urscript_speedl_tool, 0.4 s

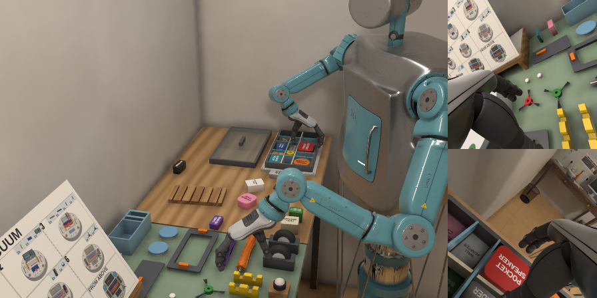R 288 830 1787, 0 100 2, 96 0 -29, 80, tips 15 0 124, 24 94 125, 7 96 125. L 26 762 992, 0 100 0, 98 0 21, 96, tips 15 12 123, 21 -106 124, 4 -106 125. Base. Camera 1668, -1 43 90, 100 3 0

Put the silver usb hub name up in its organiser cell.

speedl(in_tool([-0.155, -0.054, -0.049, 0.00, -0.01, 0.03]), a=5) # right
rq_move(46) # right
set_thumb([0.000, 0.000, 0.000]) # right
set_index([0.000, 0.000, 0.000]) # right
set_middle([0.000, 0.000, 0.000]) # right
speedl(in_tool([0.000, 0.000, 0.000, 0.00, 0.00, 0.00]), a=5) # left
rq_move(0) # left
set_thumb([0.000, 0.000, 0.000]) # left
set_index([0.000, 0.000, 0.000]) # left
set_middle([0.000, 0.000, 0.000]) # left
set_base([0.000, 0.000, 0.000])
